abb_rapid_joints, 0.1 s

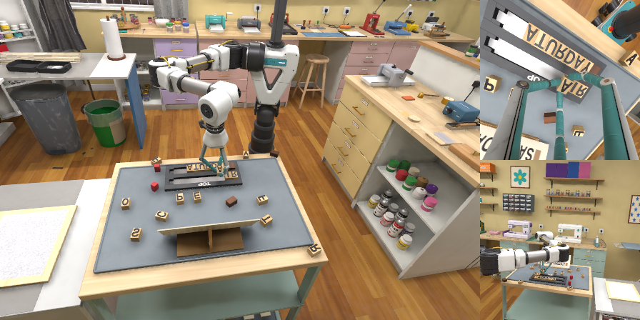R joints 96 42 -85 100 98 -99 -46, 591 -186 61, -13 0 -99, -27 96 4, 24, tips 0 -4 199, 23 13 199, -22 12 199. Torso joints 291. Base. Camera 1327 -64 721, -78 -4 -63, -10 99 6
MoveAbsJ [95.8,41.5,-85.2,99.9,97.7,-99.0,-46.5], vmax, fine, tool0;
g_MoveTo 24.1;
Set_thumb [0.0,-4.0,198.8];
Set_index [23.1,12.7,199.2];
Set_middle [-21.7,12.1,199.5];
Set_torso [291.0];
Set_base [0.0,0.0,0.0];

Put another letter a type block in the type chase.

MoveAbsJ [95.5,41.7,-85.2,100.0,97.6,-98.7,-46.5], vmax, fine, tool0;
g_MoveTo 9.3;
Set_thumb [0.0,-0.7,197.7];
Set_index [15.7,9.5,197.2];
Set_middle [-13.2,8.8,197.5];
